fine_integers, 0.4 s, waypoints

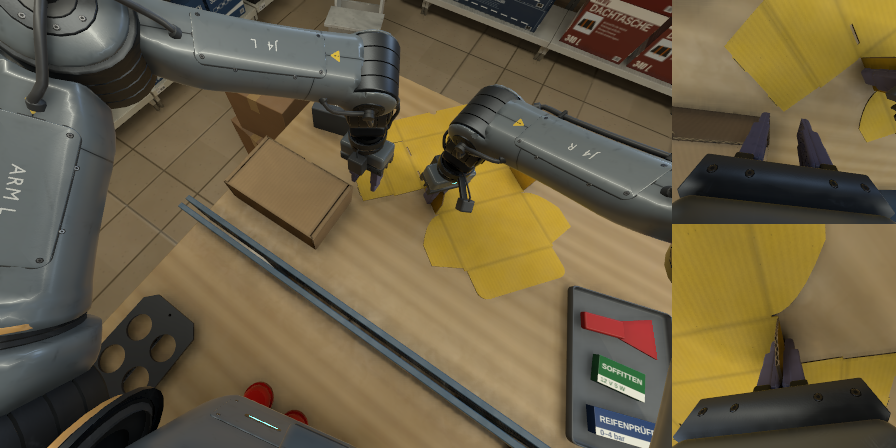R 579 -101 879, 0 1 -100, -58 81 1, 6. L 530 63 943, -3 -10 -100, -24 -97 10, 40. Base. Camera 213 19 1466, 34 12 -93, 34 -94 0
57877,-10117,87905,-9568,29883,110,633,52992,6288,94308,30205,-3697,-257,3997,0,0,0

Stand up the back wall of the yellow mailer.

58383,-17032,87853,-15876,27079,98,0,52986,6247,94304,30200,-3696,-257,3997,11,-10,0
